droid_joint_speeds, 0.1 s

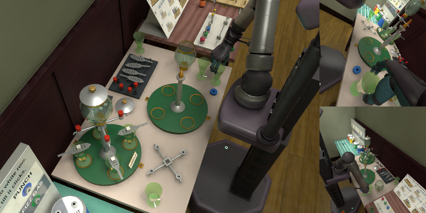R joints 69 44 7 108 26 58 -153, 266 -256 121, 0 0 -100, 34 94 0, 62, tips 15 7 125, 24 84 125, 6 85 125, -10 40 66, -21 39 59. Torso joints 712. Base. Camera 53 916 1335, 25 -53 -81, -89 -45 2

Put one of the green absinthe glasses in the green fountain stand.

[0.00, 0.00, 0.00, 0.00, 0.00, 0.00, 0.00, 0.54, 0.000, 0.024, 0.000, 0.000, 0.000, 0.000, 0.000, 0.000, 0.000, 0.000, 0.000, -0.011, 0.000, 0.000, 0.000, 0.000, 0.000, 0.000, 0.00]
